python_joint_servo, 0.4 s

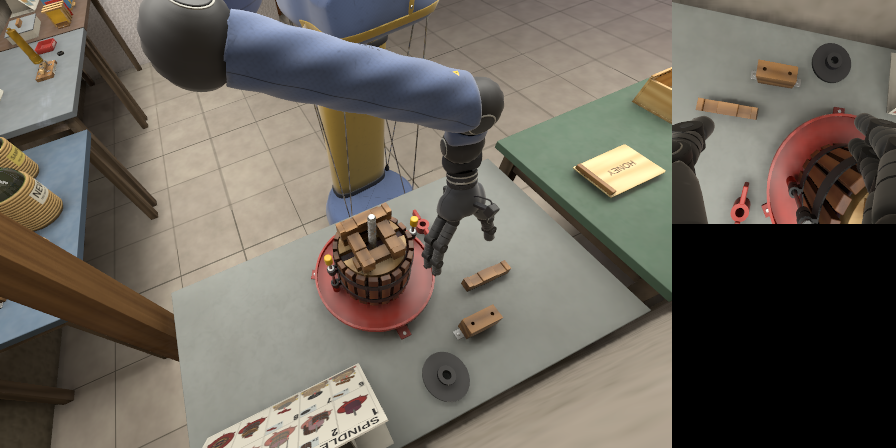R joints 89 39 -114 109 -63 -31 -113, 776 -214 954, 38 -8 -92, 0 -100 9, 151, tips 0 -88 176, 15 86 178, -15 85 178. Torso joints 878. Base. Camera 993 -583 1631, -54 18 -82, 47 87 -11
arm.servo_j([1.559, 0.678, -1.986, 1.908, -1.105, -0.539, -1.976])
arm.gripper.move(0.151)
arm.move_thumb(0.000, -0.088, 0.176)
arm.move_index(0.015, 0.086, 0.178)
arm.move_middle(-0.015, 0.085, 0.178)
torso.move(0.878)
base.move(0.000, 0.000, 0.000)

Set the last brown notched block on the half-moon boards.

arm.servo_j([1.436, 0.538, -1.994, 1.777, -0.991, -0.653, -1.911])
arm.move_thumb(0.000, -0.088, 0.177)
arm.move_middle(-0.015, 0.086, 0.178)
base.move(0.000, 0.000, -0.001)
